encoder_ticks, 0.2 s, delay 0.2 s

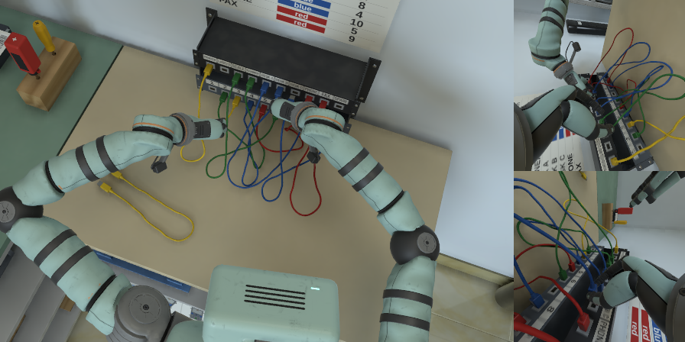R joints 104 23 -60 65 85 -60 -20, 661 125 205, 69 -1 -72, 1 100 0, 4, tips 13 27 104, 14 50 105, 6 38 53. L joints 78 96 -42 121 106 -60 -14, 533 265 243, 63 22 -74, -33 94 0, 14, tips 13 -21 105, 13 -58 106, 6 -36 62. Torso joints 177. Base. Camera 21 11 1219, 41 11 -91, 33 -94 3
3233,2305,1370,2791,3014,1361,1821,4,13,27,104,14,50,105,6,38,53,2937,3137,1574,3422,3257,1363,1890,14,13,-21,105,13,-58,106,6,-36,62,177,0,0,2048

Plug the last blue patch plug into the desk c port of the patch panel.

3230,2308,1370,2796,3012,1362,1822,0,14,39,100,15,39,101,5,38,53,2937,3137,1574,3421,3257,1363,1890,14,14,-21,105,13,-57,106,6,-36,61,177,0,0,2048
